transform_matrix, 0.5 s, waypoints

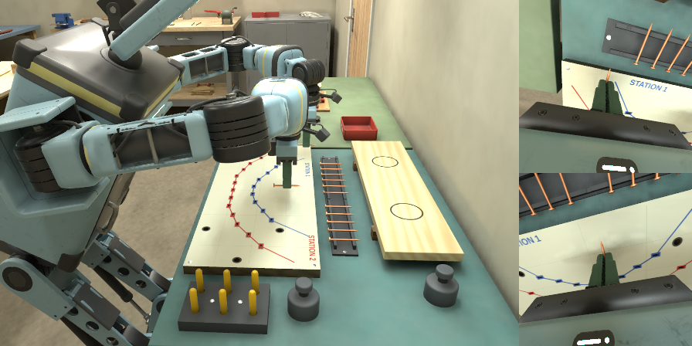R 473 34 906, 1 0 -100, 1 -100 0, 3. L 524 292 904, -1 1 -100, 0 -100 -1, 3. Base. Camera 492 -904 1406, -8 89 -45, 100 8 -2
right matrix: 1.000 0.008 0.005 0.473 0.008 -1.000 0.000 0.034 0.005 0.000 -1.000 0.906; gripper: 0.003
left matrix: 1.000 -0.002 -0.007 0.524 -0.002 -1.000 0.007 0.292 -0.007 -0.007 -1.000 0.904; gripper: 0.003
base: 0.000 0.000 0.000

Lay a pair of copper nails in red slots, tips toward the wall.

right matrix: 1.000 0.007 -0.002 0.374 0.007 -1.000 -0.002 0.030 -0.002 0.002 -1.000 0.899; gripper: 0.000
left matrix: 1.000 -0.002 -0.009 0.459 -0.002 -1.000 0.004 0.307 -0.009 -0.004 -1.000 0.898; gripper: 0.000
